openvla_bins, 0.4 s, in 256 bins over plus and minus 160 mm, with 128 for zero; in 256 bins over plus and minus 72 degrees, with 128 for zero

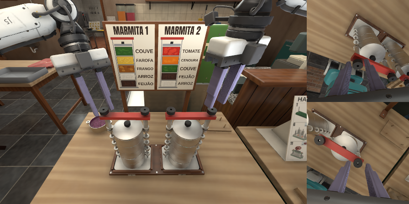R 183 -4 344, 0 79 61, 92 -24 32, 40. L -156 21 364, 25 92 30, 78 -38 50, 35. Base. Head 0 37. Camera 546, 0 -80 -61

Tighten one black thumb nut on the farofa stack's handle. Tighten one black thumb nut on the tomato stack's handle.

128 128 128 128 128 128 79 130 109 115 130 116 121 79 128 128 128 128 128
